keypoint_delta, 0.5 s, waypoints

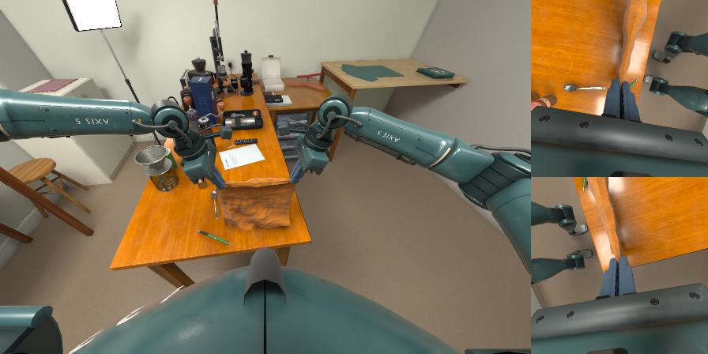R 83 368 355, -30 95 -2, -9 0 100, 2. L -126 368 333, 30 95 3, 9 1 -100, 3. Base. Head 0 46. Camera 1343, 0 72 70, 100 0 0

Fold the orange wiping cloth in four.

R492565588498501532499497522 L491565589497500530498496521 B500500500
